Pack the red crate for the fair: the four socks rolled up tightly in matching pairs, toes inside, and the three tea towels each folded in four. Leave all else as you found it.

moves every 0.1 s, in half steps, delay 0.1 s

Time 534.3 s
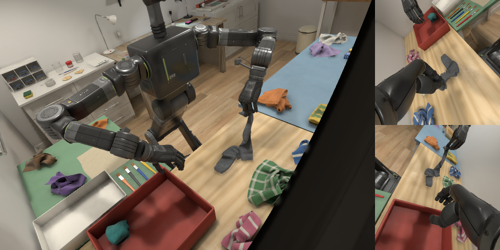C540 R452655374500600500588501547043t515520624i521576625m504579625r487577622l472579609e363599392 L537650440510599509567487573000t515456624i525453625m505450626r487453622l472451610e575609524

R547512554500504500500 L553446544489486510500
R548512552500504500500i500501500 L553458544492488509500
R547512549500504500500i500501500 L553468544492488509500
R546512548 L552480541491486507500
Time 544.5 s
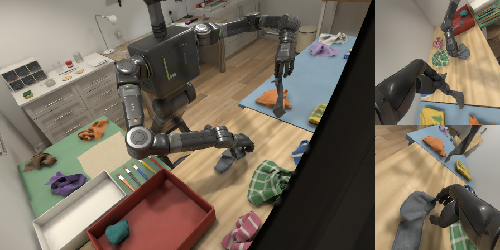C540 R522695417505600504579494561042t515518624i521575625m504576625r488576622l472578609e429628382 L577634471497600492538509592000t515455624i525453625m505451626r487453622l472451610e568602568

R498528499500498500500
R498526499500496500500
R497518501
R497512501t500502500i500498500m500498500r500497500l500497500
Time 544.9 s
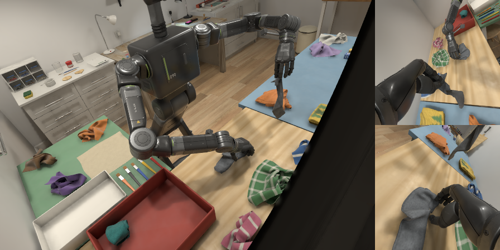C540 R523701417504600504578494563042t515518624i521575625m504576625r488576622l472578609e430632384 L577634471497600492538509592000t515455624i525453625m505451626r487453622l472451610e568602568

R497506498t500503500m500499500r500494500l500494500
R495504497501500498500t501511499i500495499m500498500
R495504497502500497500t501518496i500491498m500496499r500496500l500496500e494498499
R494504499502500497500t501521496i500490498m500495499r500498500
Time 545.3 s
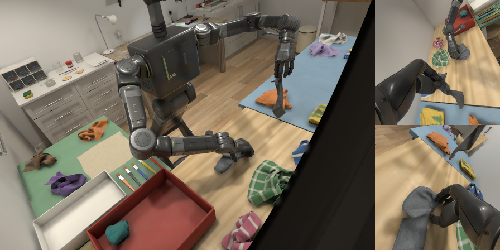C540 R522702417505600504578494563037t516521624i521571625m504574625r488571622l472573609e430633385 L577634471497600492538509592000t515455624i525453625m505451626r487453622l472451610e568602568

R497504498502500497500t501516496i500492499m500495499r500497500l500497500
R495500497502500497500t501509498i500494499m500495499r500496500l500496500
R493498496502500497500t500506499i500494500m500495500r500495500l500495500
R492498498502500497500m500495500r500495500l500495500
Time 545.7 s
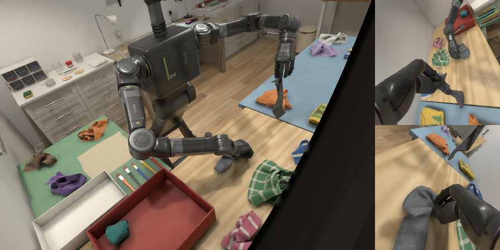C540 R522703417507600505577491563009t517541620i521562623m504568624r488567622l472569609e429633385 L577635471497600492538509592000t515455624i525453625m505451626r487453622l472451610e568601568

R495498497502500497500t500504499i500495499m500496500r500496500l500496500
R495500497502500497500t500504499i500495499m500496500r500496500l500495500
R495500497502500497500t500504499i500495499m500496500r500496500
Rl501497500
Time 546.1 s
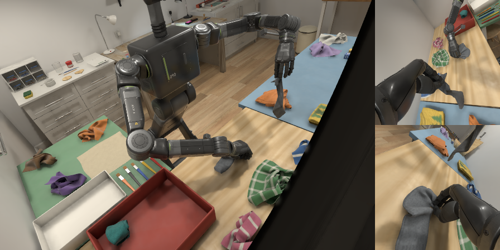C540 R521703416509599507577489563000t517545619i521556623m504562624r488562622l472563609e427634385 L577634471497600492538509592000t515455624i525453625m505451626r487453622l472451610e568601568

R494500499502500497500t500504499i499496499m500497499r500497500l501497500
R494500499i499496499m500497499r500497500l500497500
Rt501504499
Rt501504499i500495499m500498500r500498500l500498500
